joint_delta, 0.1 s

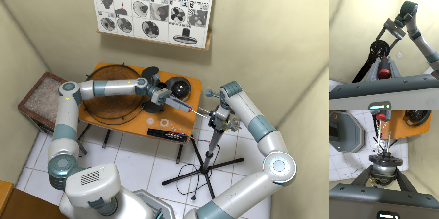R joints 113 32 -110 93 -72 83 -32, 640 -181 984, 0 -2 -100, 100 -2 0, 81. L joints 68 42 -82 98 -8 35 125, 611 -15 985, 1 -100 2, -70 1 71, 30. Torso joints 626. Base. Camera 37 -263 2259, 36 24 -90, 50 -87 -3

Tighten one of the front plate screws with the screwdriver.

R500501500501499498501490 L459492563506412499309490 B500500500
